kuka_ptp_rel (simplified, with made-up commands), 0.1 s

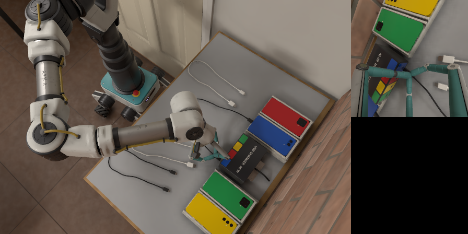R joints 96 53 -95 96 -115 68 58, 689 -256 7, 47 -8 -88, -87 14 -48, 0, tips 0 -2 164, 8 4 166, -8 4 166. Torso joints 264. Camera 718 -478 955, -24 28 -93, 85 52 -6

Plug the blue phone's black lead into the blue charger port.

PTP_REL {A1 -0.03, A2 -0.11, A3 0.02, A4 -0.28, A5 0.06, A6 -0.07, A7 -0.16}
GRIP(2.9)
